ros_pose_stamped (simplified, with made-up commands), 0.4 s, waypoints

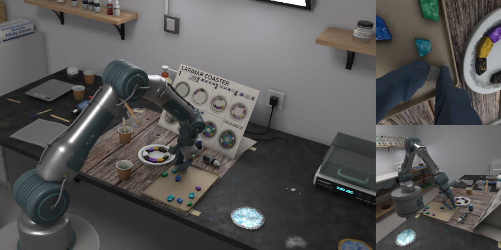R 589 -269 17, 25 23 -94, 70 63 34, 16. Base. Camera -878 -606 1034, 85 18 -49, 24 -97 5
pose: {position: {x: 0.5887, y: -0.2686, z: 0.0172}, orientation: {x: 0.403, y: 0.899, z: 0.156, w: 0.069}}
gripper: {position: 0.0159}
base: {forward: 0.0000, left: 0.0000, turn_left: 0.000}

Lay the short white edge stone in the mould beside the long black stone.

pose: {position: {x: 0.5907, y: -0.2672, z: 0.0336}, orientation: {x: 0.392, y: 0.905, z: 0.153, w: 0.063}}
gripper: {position: 0.0108}
base: {forward: 0.0000, left: 0.0001, turn_left: 0.000}
